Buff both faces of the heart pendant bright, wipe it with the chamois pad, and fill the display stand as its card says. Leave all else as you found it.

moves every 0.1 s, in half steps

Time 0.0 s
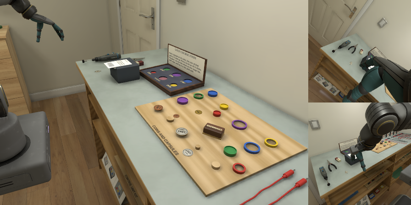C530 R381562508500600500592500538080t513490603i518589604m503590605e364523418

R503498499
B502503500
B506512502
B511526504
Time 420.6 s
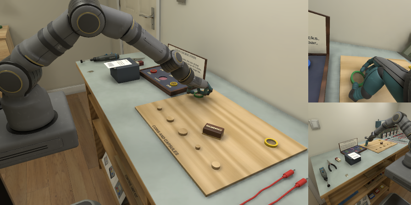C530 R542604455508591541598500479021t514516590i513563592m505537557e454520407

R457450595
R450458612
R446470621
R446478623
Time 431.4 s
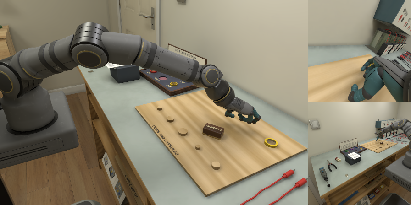C530 R568601403523590536585500447028t513511591i513567591m505537563e460535387

R500500500
hold
hold
B500496500
B500484500
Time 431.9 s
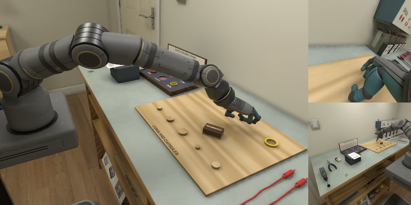C530 R568601403522591536585500447028t513511591i513567591m505537563e460535386

B500467500
B500453499
B500446499
B500446499
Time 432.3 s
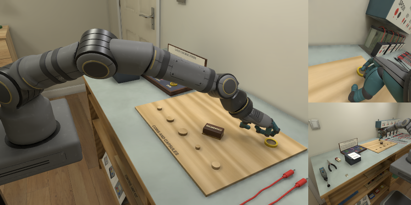C530 R575601388522591536585500447028t513511591i513567591m505537563e467535372

B500453499
B499467499
B500485500
hold
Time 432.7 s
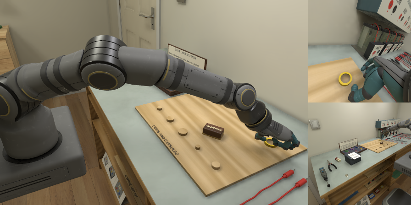C530 R581601374522590536585501447028t513511591i513567591m505537563e473535358

hold
hold
hold
hold
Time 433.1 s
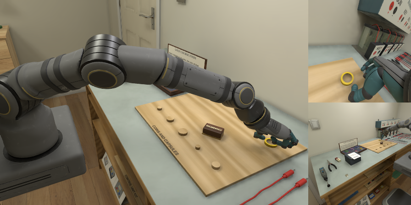C530 R581601375522591536585500447028t513511591i513567591m505537563e473535359

hold
R510508524t500502500i500498500
R517516544t500503500m500500499
R519524544t500501500m500500499
R513526527m500499500
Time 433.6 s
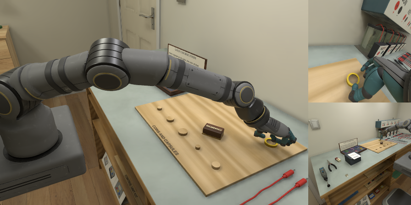C530 R583603380522591536585500447025t513513591i513566591m505537562e475538362

R506520510m500500501
R501514503
hold
R500502500
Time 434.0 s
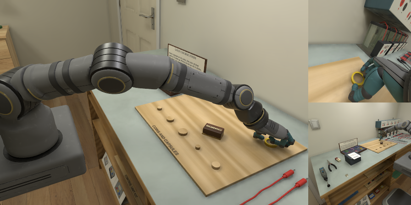C530 R584606381522591536585500447025t513513591i513566591m505537563e476540363

hold
Rt500503500i500497500
Rt501505500i501495500
Ri501495500
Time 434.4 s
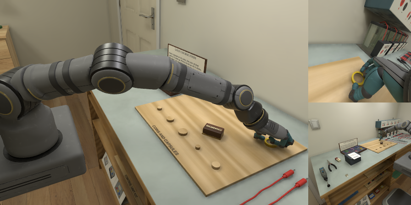C530 R584606381522591536585500447021t513516591i514562592m505537563e476540363

hold
hold
Rt500497500
Rt499500499i500497499m500500498
Ri500496499m500500497
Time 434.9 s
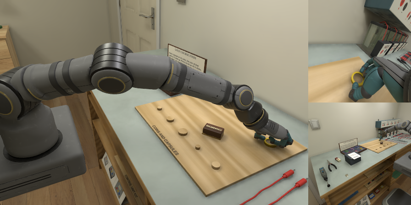C530 R584606381522591536585500447019t514516590i514559591m505537562e476540363

Rt500502499
Rt500503499i500496499m500500497
Rm500500497
hold
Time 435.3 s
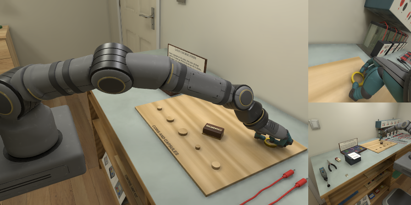C530 R584606381522591536585500447019t514516591i514560592m505537559e476540363

R500498500i501495499m500500497
R500492500
R497484505500498500500
R476476535500494500500m500500499
R451470569500488500500
